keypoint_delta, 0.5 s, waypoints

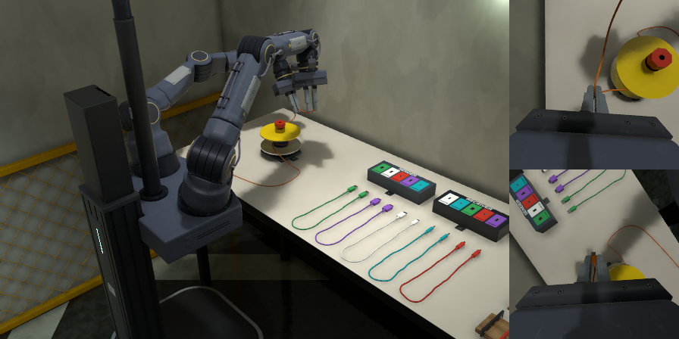R 153 758 1689, 6 93 -37, -99 -1 -17, 10. L 114 861 1905, 30 83 -47, -87 3 -49, 2. Base. Camera 1777, -3 51 86, 100 5 0

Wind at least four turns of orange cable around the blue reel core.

R566521392497500500516500501 L563503391492506510484508506 B500500500
